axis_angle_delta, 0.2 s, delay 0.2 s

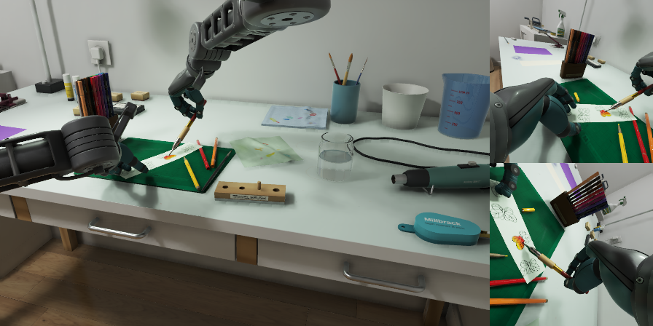R 712 10 78, 47 -11 -88, 13 99 -6, 4, tips 17 38 124, 21 58 123, 4 56 121, -10 40 66. L 508 63 22, 68 -24 -69, -32 -95 0, 31, tips 15 -24 124, 24 -70 125, 6 -69 125, -10 -40 67. Base. Camera -123 -373 372, 86 27 -43, 29 -96 0

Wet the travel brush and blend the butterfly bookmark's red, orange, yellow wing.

right position: -0.3 -1.0 -0.1; gripper: 0.0; thumb: 0.2 1.9 -0.8; index: 0.0 -0.9 -0.3; middle: 0.1 -0.7 -0.3; ring: 0.0 0.0 0.0
left position: -0.2 0.1 -0.5; rotation: -0.11 0.98 0.16 0.6; gripper: 3.2; thumb: 0.0 0.0 0.0; middle: -0.2 -0.5 0.2; ring: 0.0 0.0 -0.1
base: 0.0 0.0 0.0
